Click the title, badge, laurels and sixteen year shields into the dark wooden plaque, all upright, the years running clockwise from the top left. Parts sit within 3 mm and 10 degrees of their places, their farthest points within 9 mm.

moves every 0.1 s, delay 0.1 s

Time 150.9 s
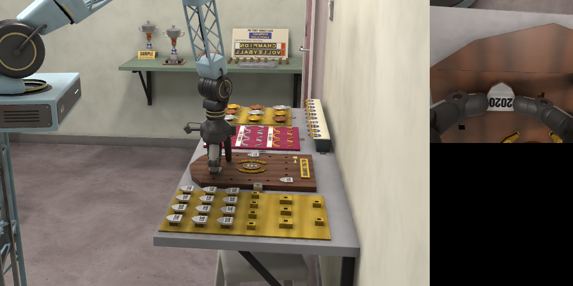C518 R501660674501600505512495599029t500472658i530602672m500524660r470603672e472483640

Rt500499500m500501500
hold
Rt500498500m500502500
Rt500498500m500502500
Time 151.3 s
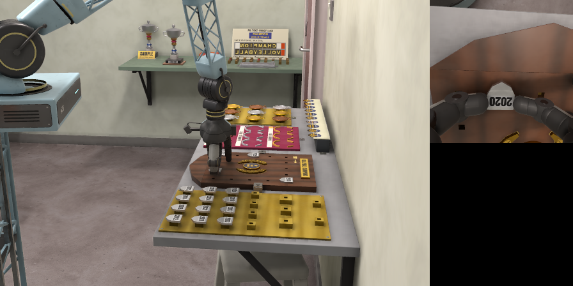C518 R501660674501600505512495599033t500470658i530602672m500526660r470603672e472483640

Rm500502500
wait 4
R499498500501500500500
Rt500505500i500523485m500496500r500522484
R499498500t500506500m500493500
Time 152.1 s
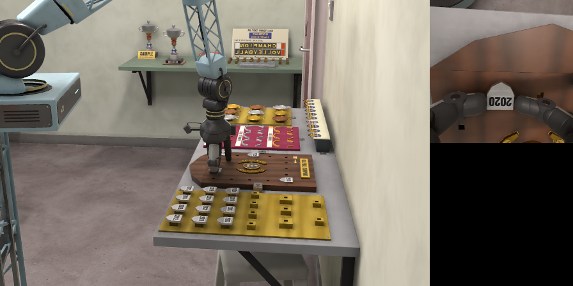C518 R501660674501600506512494599033t500470658i530606670m500527660r470606670e472483639

R499498500t500506500m500495500
R500498500m500495500
Rt500503500m500495500
R500501500m500495500
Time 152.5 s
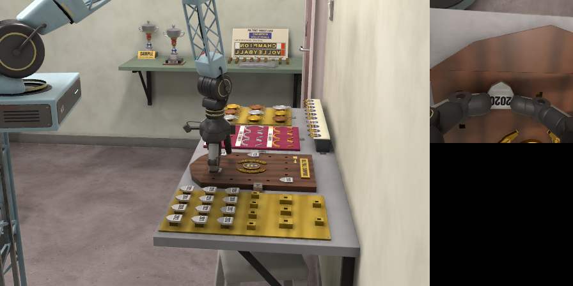C518 R501659674501600506512494599022t500476658i530624657m500521660r470624657e472482639

R500502500t500503500
R500503500t500504500
R500505500t500500499m500499499r500500501
R500507500t500500499i500498502m500499499r500499501
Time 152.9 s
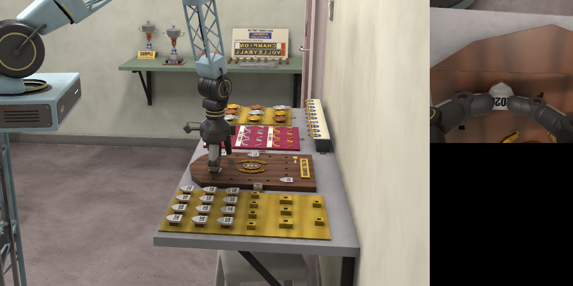C518 R501660674501600506512494599014t500479658i530624657m500517660r470625656e472483639

R500510501i500497502r500497503
R500514500r500497503
R500516501
R500517501i500499501
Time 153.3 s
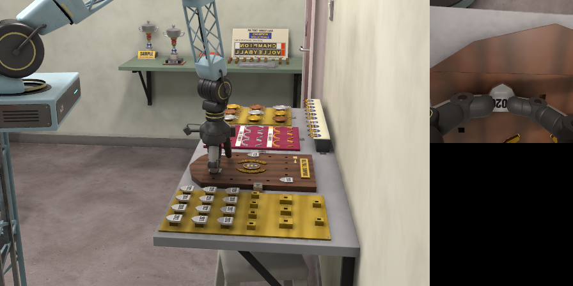C518 R501662674501600506512494599015t500479654i530621660m500517657r470621661e473485640

R500518501
hold
hold
R500514501
R500510501t500497505i500501499m500502504r500501499
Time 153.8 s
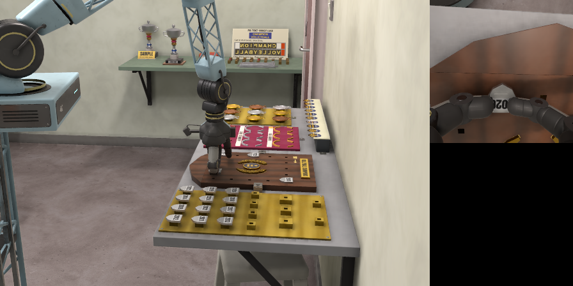C518 R501662674501600506512494599016t500479653i530620661m500517656r470622660e473485640

R500503501t500494504i500503497m500508504r500502498
R500495499t500491504i500504496m500512503r500503497
R500489490t500490504m500513503r500504496
R501485479t500492503
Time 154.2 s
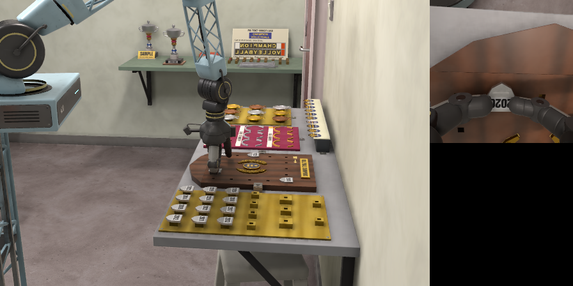C518 R501661674501600506512494599024t500475656i530622659m500522659r470621660e472484639

R502487466t500496501r500505496
R503492457m500501500
R503495450r500503497
R503496446
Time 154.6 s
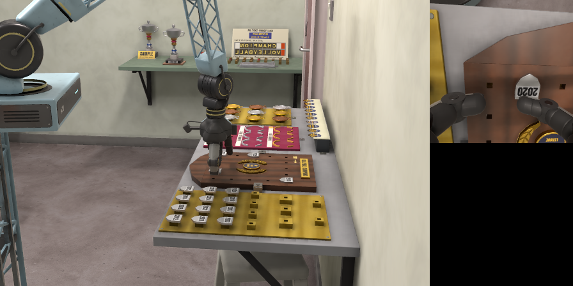C518 R502656659501600506512494599039t500468657i530624657m500530660r470625657e473477625

R503497445499500500500
R504498444
R504499445
R503500444t500501500
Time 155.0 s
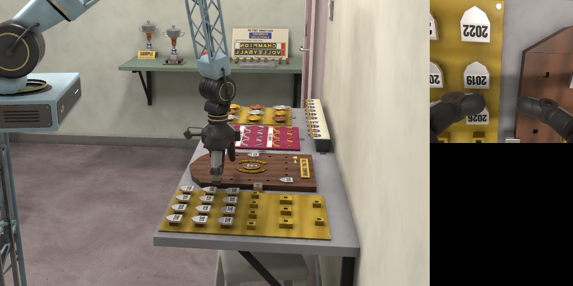C518 R504654635501600505512495599039t500468658i530624657m500530660r470625657e475475608

R504500444
R504501444
R503502444
R503503444499500500500
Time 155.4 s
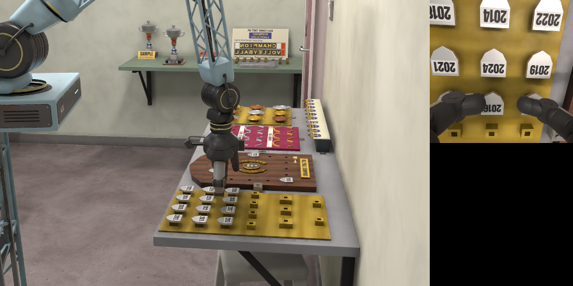C518 R506654615501600505512494599038t500469657i530624657m500530660r470625657e475475593

R503503448
R503504453
R503505459
R503506465499500500500
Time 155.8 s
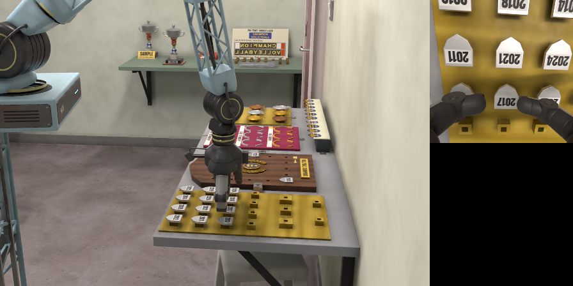C518 R507656591501600505512495599038t500469657i530624657m500530660r470625657e474477572

R502508475
R501511483
R500510492
R500507497
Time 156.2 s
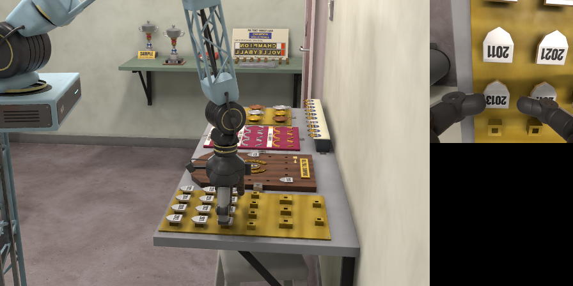C518 R508660581501600504512496599038t500469657i530624657m500530660r470625657e475481566

hold
hold
R500500500
hold
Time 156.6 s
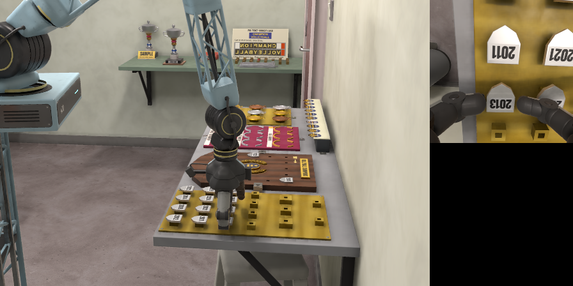C518 R508661581501600504512496599038t500469657i530624657m500530660r470625657e475481567

hold
R501501501
R501501501500499501500t500501500m500498500
Rt500505500m500495500
R500500500500500500500
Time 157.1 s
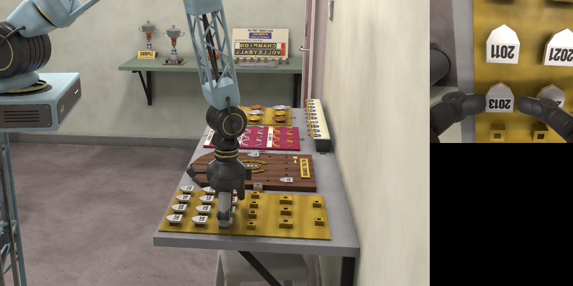C518 R508661581500600504511496599037t500469657i530624657m500529660r470625657e476482567

Rm500495500
Rt500499500m500499500
Rt500500499i500499502m500497498r500497503
R500500500t500501499i500496504m500496498r500493506
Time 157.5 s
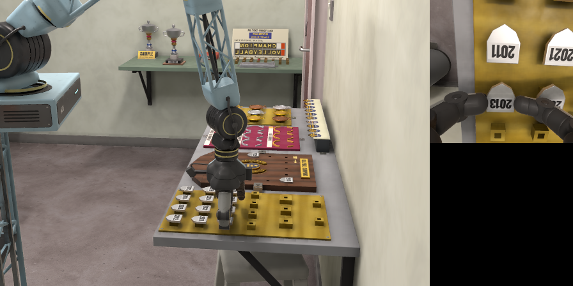C518 R508661581501600504511496599032t500471658i530624657m500526660r470625657e476482567

Rt500503499i500493506m500495498
R500499500i500493506m500496499r500492506
Ri500492506r500492506
R500498500t500503499i500492506r500492506
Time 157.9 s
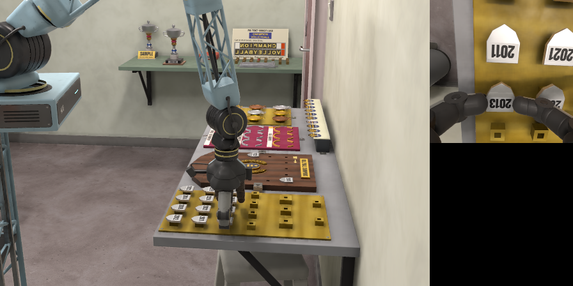C518 R508661581501600504511496599030t500471658i530617663m500524659r470616664e475481567

R500497500t500503499i500492506r500492505
R500494500i500492505m500496499r500493505
R502489503t500503499i500493504r500494504
R504485508r500494503
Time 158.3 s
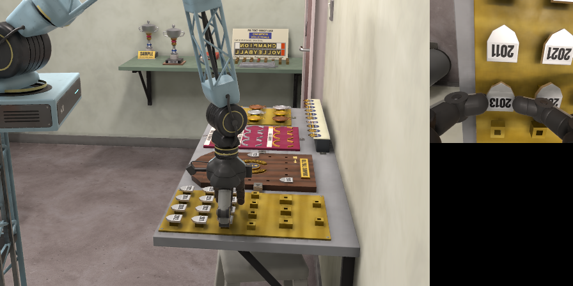C518 R509659581501600504511496599029t500471658i530607670m500524660r470607670e474480567

R509485517t500504499i500495503r500498501
R514489527r500498501
R519493536
R522495542e508502528
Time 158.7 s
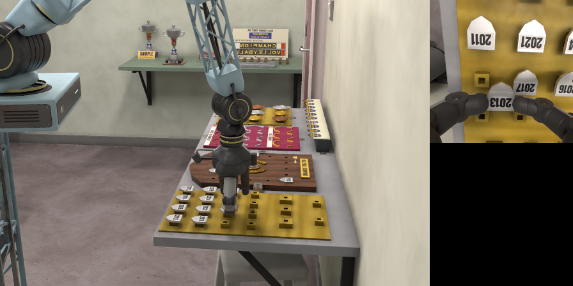C518 R514654592501600504511496599029t500472658i530602673m500524660r470604672e474477573

R525495547e509504531
R526496550501500500500e510506531
R527497551e510507531
R527498550e510509530
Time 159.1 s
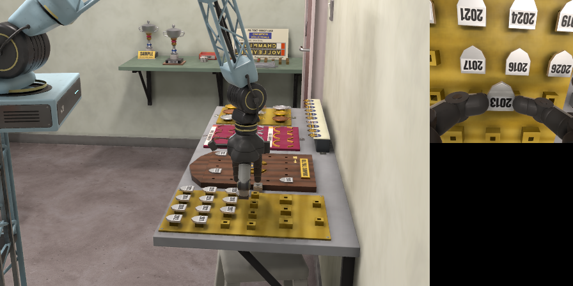C518 R523652610500600504511496599029t500472658i530602673m500524660r470603672e477479583

R527498551e510511529
R526498551
R526499551
R527500551501500499500
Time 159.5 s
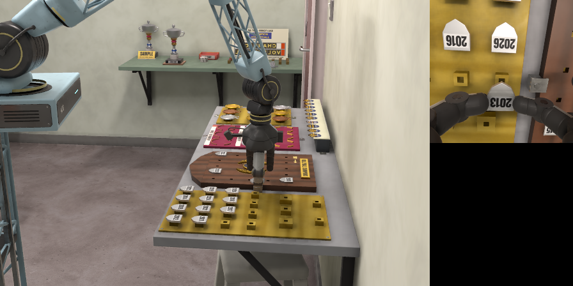C518 R534652631500600505511495599029t500472658i530602673m500524660r470603672e481483595

R527501551
R527501551
R526501551
R527502550
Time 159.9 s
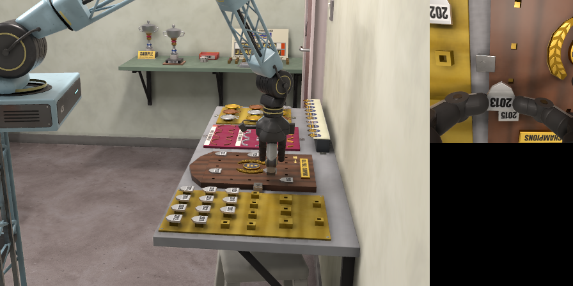C518 R546652656500600505511495599029t500472658i530602673m500524660r470603672e486493611

R526503547
R523504544
R520505539
R517505533
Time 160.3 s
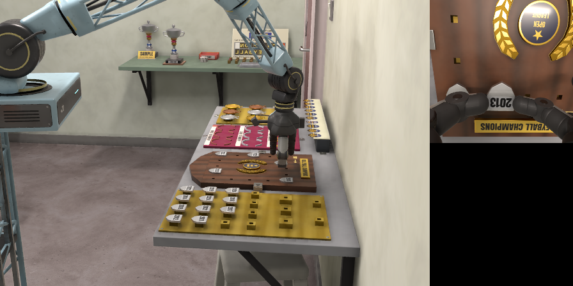C518 R556654675500600505511495599029t500472658i530602673m500524660r470603672e489504622

R513507524501501499500
R509509516
R504509508
R501508502
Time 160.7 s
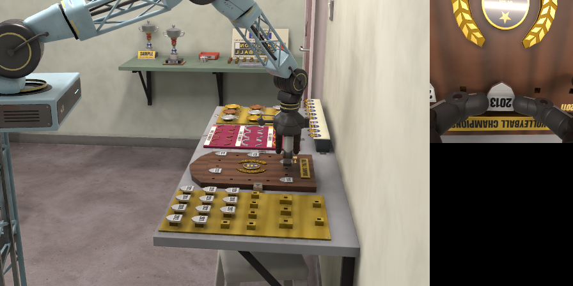C518 R560657682500600506512494599029t500472658i530602673m500524660r470603672e490510627

hold
hold
hold
R500500500
hold
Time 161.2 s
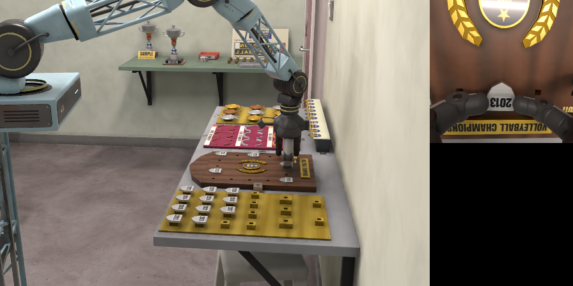C518 R560658683501600506512494599029t500472658i530602673m500524660r470603672e490511627

hold
R500501500499500500500
R500502499
R499504500
R500504499
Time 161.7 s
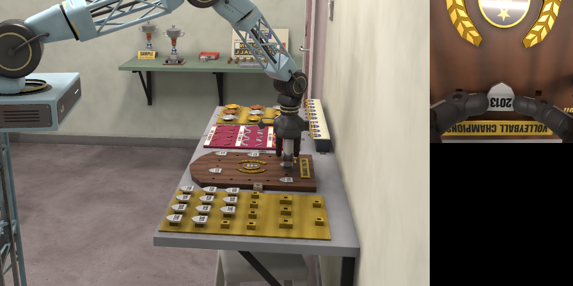C518 R560659683501600505512495599029t500472658i530602673m500524660r470603672e490512628

R500504500
R500502500
hold
hold
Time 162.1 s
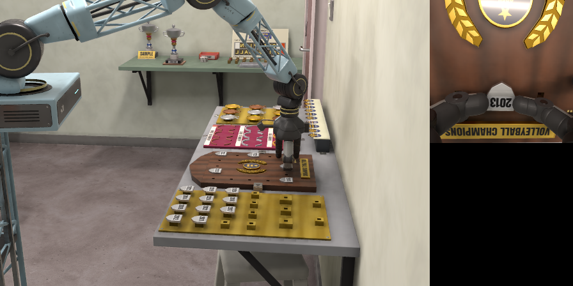C518 R560660682501600505512495599029t500472658i530602673m500524660r470603672e491513628

hold
Rt500502499m500498499
Rt500501500m500499500
Rt500499500m500501500
hold
Rt500498500m500502500
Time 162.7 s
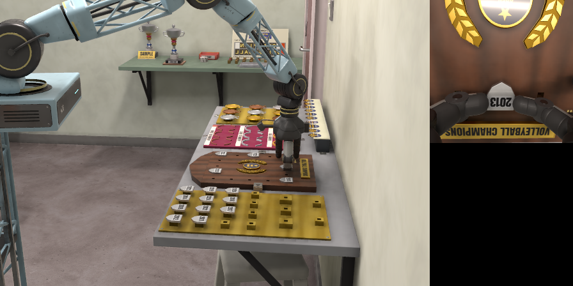C518 R560660682501600505512495599030t500472658i530602673m500525660r470603672e491513628

Rt500498500m500502500
Rm500502500
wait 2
R499499500501499500500
R499498500t500505500i500523484m500496500r500522484
R499497500t500506500m500494500
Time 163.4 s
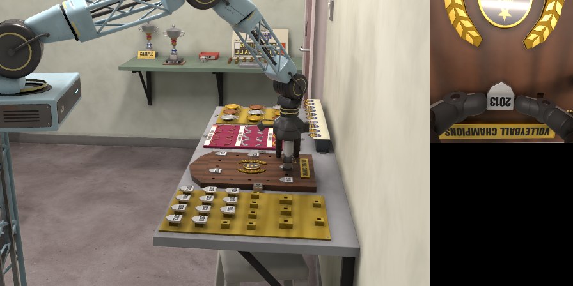C518 R560660683501600506511494599034t500470658i530602673m500527661r470603672e491513627

hold
R500498500t500504500m500494500
Rm500494500
R500500499t500502500
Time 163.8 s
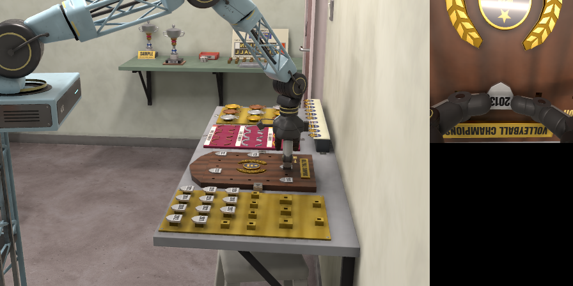C518 R559659683501600506511494599023t500476658i530624657m500521661r470624657e491512627

R500502500t500503499
R500504500t500504499
R500505500t500500499i500499500m500499499r500499501
R499508500i500499501m500499499r500498502
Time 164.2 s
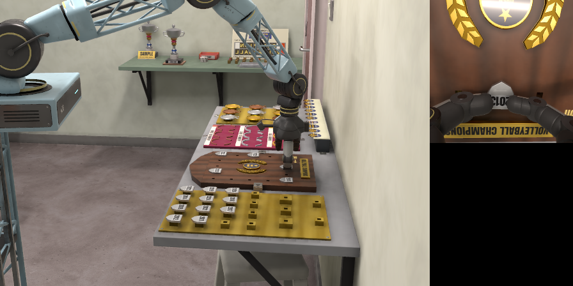C518 R560660682501600506511494599015t500478658i530625657m500517661r470625657e491512627

R499512501t500499500i500497502r500497503
R499516500i500497502r500497503
R499519500i500497503r500499501
R499522500
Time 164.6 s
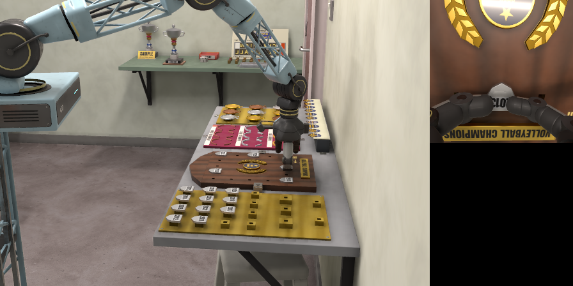C518 R560661682501600506511494599015t500478654i530621660m500517658r470622659e491514628

R499522501
R499522501i500499500
hold
hold
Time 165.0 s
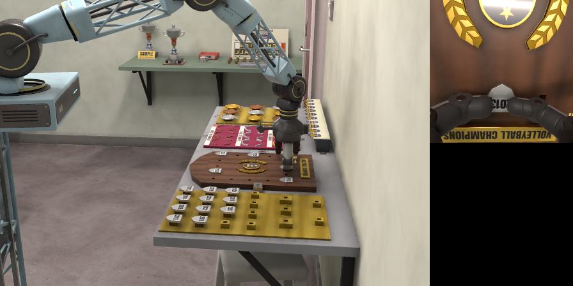C518 R560662682502600506511494599016t500478653i530620662m500517656r470622659e491514628

R499518500t500499505i500505496m500500504
R499514500t500496505i500505496m500505504r500501499
R499507501t500493504m500511504r500502498
R499498499t500491506i500505496m500513504r500502498
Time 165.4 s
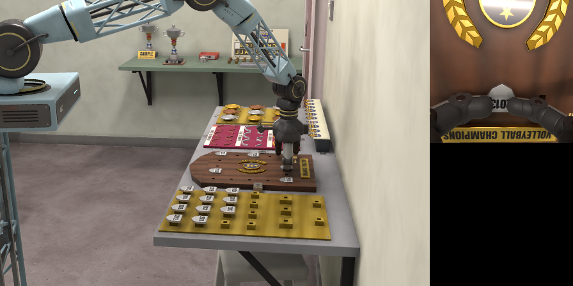C518 R560662682502600506511494599016t500477653i530620661m500517656r470622659e491514628

R494490492t500489506i500504496m500515504r500503497
R488484482m500511503r500504496
R482485470i500504497m500503501
R477490461t500499500i500505496m500499500
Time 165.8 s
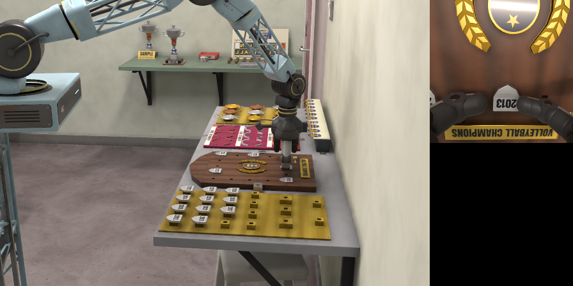C518 R556657678501600506511494599040t500468658i530621660m500531661r470622660e489505623

R473495454t500501499i500503497r500504496
R471495451
R470496450499500501500t500501500
R470498451i500503497r500503497
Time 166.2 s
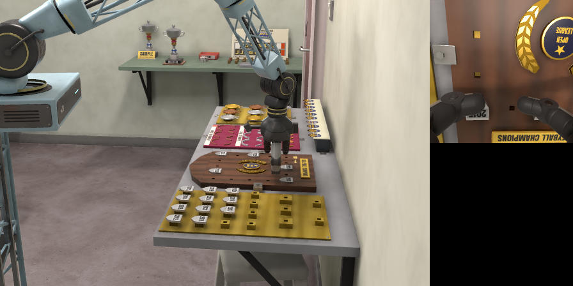C518 R545655658502600506511494599039t500468657i530622659m500530660r470622659e486493611

R470500451
R470500450
R471500450
R470501451
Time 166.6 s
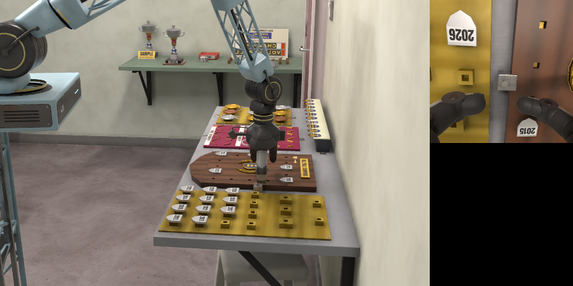C518 R533654637501600506511494599038t500468658i530622659m500530660r470621660e482485600

R470502451499501501500r500503497
R470503451
R472503453499500500500
R474504456r500503497
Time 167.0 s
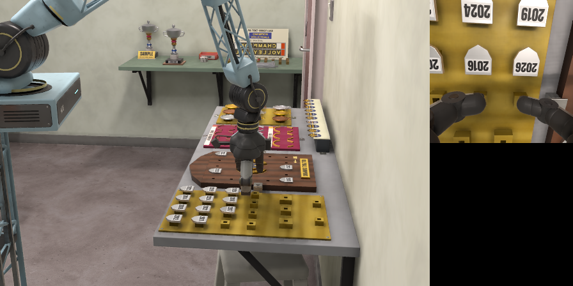C518 R522655619501600505512495599038t500468658i530622659m500530660r470620661e479481591

R477505462
R481506468
R485508476r500503497
R490510484
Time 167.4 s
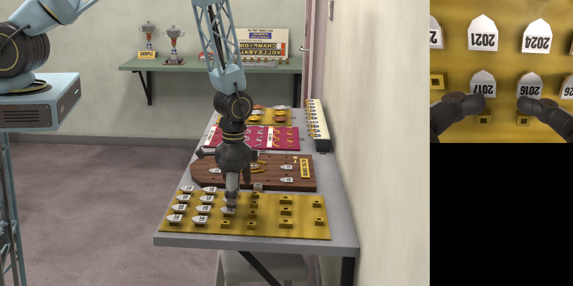C518 R512658601502600505512495599038t500468658i530622659m500530660r470619662e477479581

R495510492r500503497
R499508498r500503497
R500504500r500503497
hold
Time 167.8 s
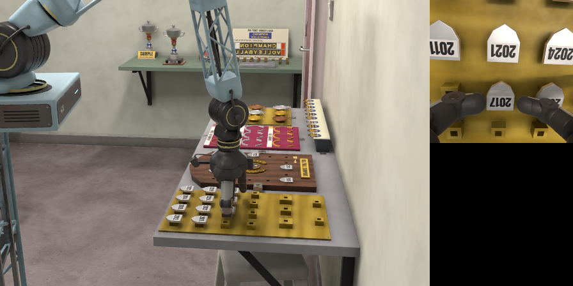C518 R510661598501600505512495599038t500468658i530622659m500530660r470617664e479482580

R500500500r500505496
hold
Rt500502500i500502498m500498500r500509492
Rt500505500m500495500
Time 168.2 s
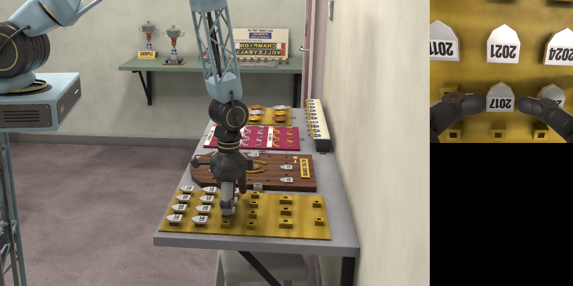C518 R510661598501600504512496599038t500468658i530622659m500530660r470618663e479482581

Rm500495500
Rt500504500m500495500
Rt500499500m500499500
Rt500500499i500502498m500496498r500502498
Rt500501498i500498502m500495497r500498502
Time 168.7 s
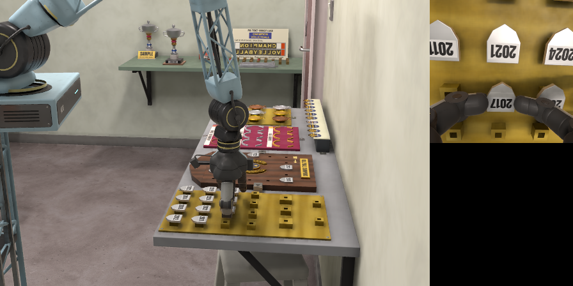C518 R510661598501600504512496599031t500471658i530620662m500524659r470619662e479481581

Rt500503499i500495504m500494498r500495504
Rt500503499i500494505m500496499r500495504
R500499500i500495504r500495504
R500498500i500495503r500495503
R500496500t500503499i500497502m500496499
R500494500t500503499i500498501
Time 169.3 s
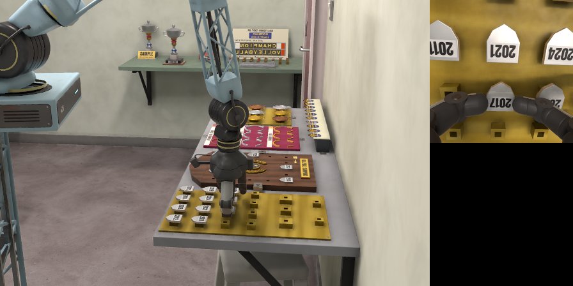C518 R510661598501600504512496599029t500471658i530613667m500524660r470612667e478481580

R501489502i500495503r500494503
R502485506t500504499r500493504
R505484516i500495503r500492505
R508487527501500500500i500495503m500495498
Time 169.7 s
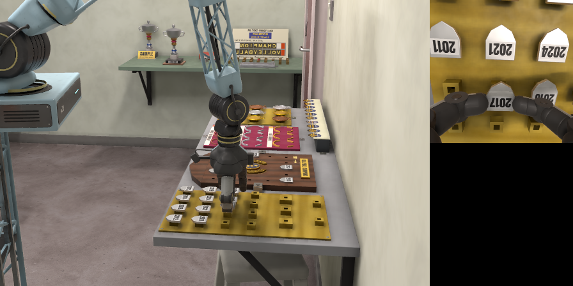C518 R511656599501600504512496599029t500472658i530608670m500524660r470606670e475477581

R512491537
R514493542502500500500
R515496548i500497501
R517497552502500500500
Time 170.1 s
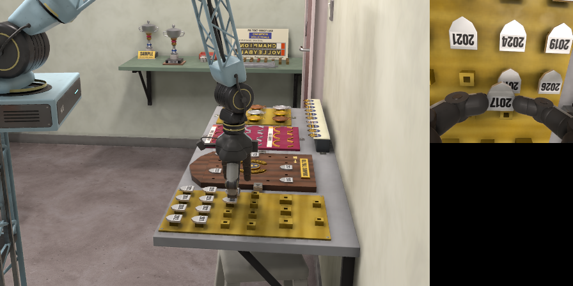C518 R515652615501600506512494599029t500472658i530604672m500524660r470602673e476477590

R517499554502500500500
R517500553503500500500
R515502549
R515504545502500499500
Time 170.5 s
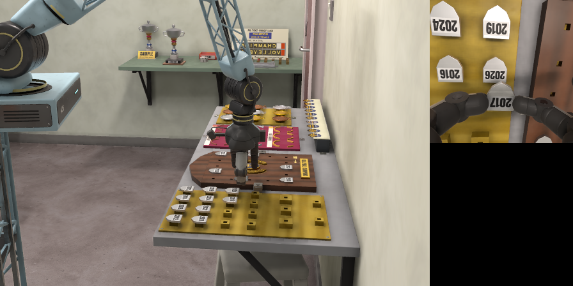C518 R522652638501600509512491599029t500472658i530602672m500524660r470602673e479481601

R512506540502500499500
R511507534502500499500
R508509524
R505511516
